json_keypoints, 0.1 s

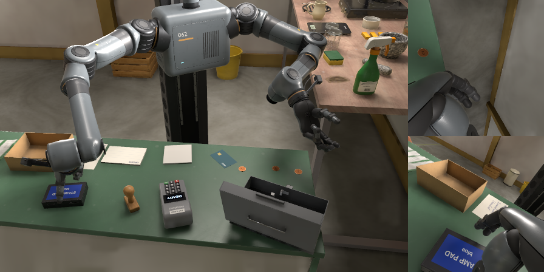R 481 -580 55, -4 -27 -96, -94 33 -6, 96, tips 18 -12 122, 29 106 124, 6 107 124, -13 40 64. L 734 163 186, 99 7 14, -14 -1 99, 63, tips 17 -7 124, 27 -86 125, 6 -86 125, -13 -40 67. Camera 1315 -459 766, -75 29 -60, 38 92 -3
{"right": {"points": [485.8, -547.3, 170.3, 536.2, -599.1, 58.3, 426.8, -561.2, 51.6], "thumb": [17.7, -12.4, 121.8], "index": [29.0, 105.8, 123.5], "middle": [5.6, 106.6, 124.3], "ring": [-13.2, 40.1, 63.7]}, "left": {"points": [615.6, 155.6, 168.2, 728.2, 163.2, 226.4, 740.1, 163.7, 144.7], "thumb": [17.0, -7.1, 123.7], "index": [27.1, -86.1, 124.8], "middle": [5.6, -86.2, 124.7], "ring": [-13.1, -39.9, 66.6]}}

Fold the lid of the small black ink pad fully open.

{"right": {"points": [473.5, -567.1, 189.1, 534.1, -602.9, 75.9, 425.4, -563.8, 64.8], "thumb": [16.9, -13.1, 122.2], "index": [28.7, 106.5, 123.4], "middle": [5.6, 107.0, 124.0], "ring": [-13.3, 40.4, 65.5]}, "left": {"points": [615.7, 155.8, 168.0, 728.2, 163.4, 226.2, 740.1, 163.9, 144.3], "thumb": [17.1, -7.2, 123.8], "index": [26.9, -86.3, 124.8], "middle": [5.6, -85.8, 124.7], "ring": [-13.3, -39.9, 65.9]}}
